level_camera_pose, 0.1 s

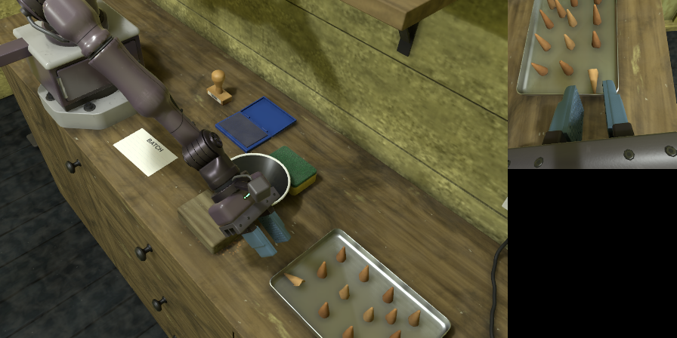R 36 614 406, 60 61 -52, -65 0 -76, 25. Camera 1493, 1 74 67, 100 -1 0
R509654351560561448435500424025

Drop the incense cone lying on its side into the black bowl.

R516656345561561449436500423025
